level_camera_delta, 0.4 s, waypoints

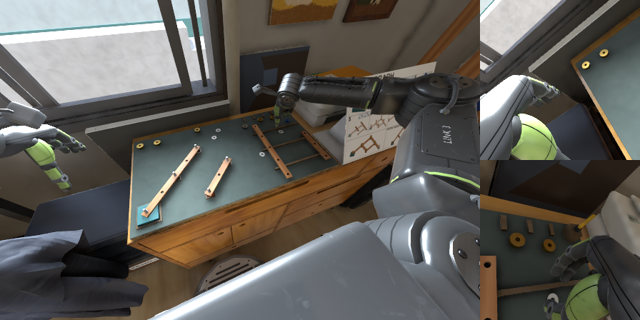R 159 428 561, -1 100 0, 25 0 97, 30, tips 15 24 124, 24 69 125, 6 68 125, -10 40 66, -21 39 59. L -385 293 222, 0 100 0, 36 0 -93, 96, tips 15 12 123, 21 -106 124, 4 -106 125, -13 -107 122, -28 -104 102. Base. Head -21 51. Camera 500, 0 78 63, 100 0 0

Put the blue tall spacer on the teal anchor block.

R567517573501546499501t500500500i500500500m500500500r500500500l501500499 L500501500500500500500 B500500500 E501500
